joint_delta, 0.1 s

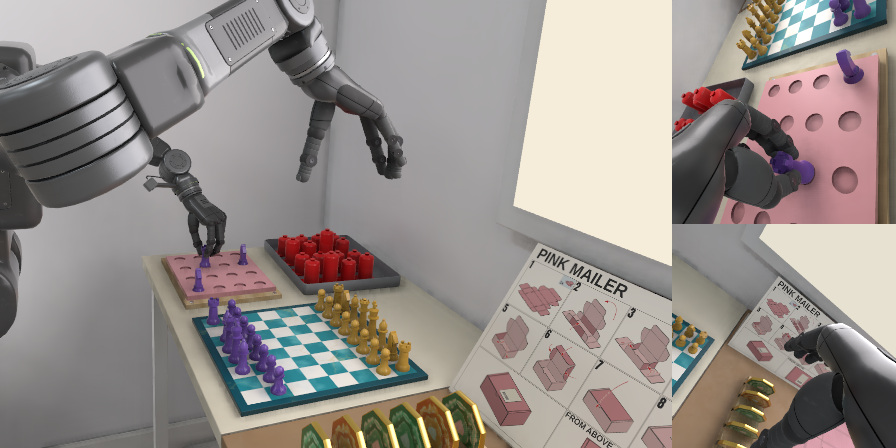R joints 110 76 -84 116 -100 80 -139, 434 -342 412, 5 0 -100, 100 0 5, 96, tips 15 -12 123, 21 106 124, 4 106 125, -13 107 122, -28 104 102. L joints 78 73 -112 94 127 -27 -64, 413 344 64, 3 -4 -100, -58 81 -5, 9, tips 16 -34 124, 24 -57 125, 6 -58 125, -10 -40 64, -21 -39 58. Torso joints 375. Base. Camera 88 -1032 565, 42 86 -28, 91 -42 7

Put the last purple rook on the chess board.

Rt500500500 L528503486532454504560491t501487496i499506498m499507497r500500497l501500497 B500500500
